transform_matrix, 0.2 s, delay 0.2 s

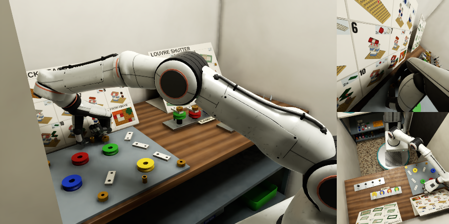R 722 345 836, 0 2 -100, 49 -87 -2, 9, tips 24 45 154, 25 89 156, 9 61 105, -14 57 94, -30 55 85. Base. Camera -155 471 1330, 81 -41 -41, -45 -89 -1
matrix: 0.871 0.491 -0.002 0.722 0.491 -0.871 0.019 0.345 0.007 -0.017 -1.000 0.836; gripper: 0.009; thumb: 0.024 0.045 0.154; index: 0.025 0.089 0.156; middle: 0.009 0.061 0.105; ring: -0.014 0.057 0.094; little: -0.030 0.055 0.085
base: 0.000 0.000 0.000

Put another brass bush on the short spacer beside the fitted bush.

matrix: 0.871 0.491 -0.002 0.722 0.491 -0.871 0.018 0.345 0.008 -0.017 -1.000 0.830; gripper: 0.007; thumb: 0.024 0.048 0.154; index: 0.025 0.087 0.156; ring: -0.014 0.057 0.093; little: -0.031 0.056 0.084
